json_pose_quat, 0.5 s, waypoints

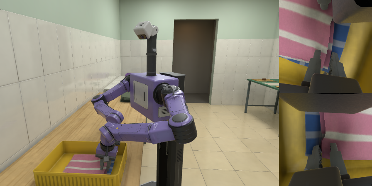R 382 114 47, 23 4 -97, 94 -27 21, 20. L 427 206 48, 8 -20 -98, -86 48 -17, 20. Base. Camera 614 977 616, -43 -87 -24, -90 44 -1
{"right": {"position": [0.382, 0.114, 0.047], "rotation": [0.052, 0.789, 0.603, 0.104], "gripper": 0.020}, "left": {"position": [0.427, 0.206, 0.048], "rotation": [0.018, 0.496, -0.861, 0.109], "gripper": 0.020}, "base": [0.000, 0.000, 0.000]}

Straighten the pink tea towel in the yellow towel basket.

{"right": {"position": [0.377, 0.117, 0.073], "rotation": [0.029, 0.789, 0.606, 0.093], "gripper": 0.023}, "left": {"position": [0.423, 0.209, 0.074], "rotation": [0.029, 0.495, -0.864, 0.085], "gripper": 0.023}}
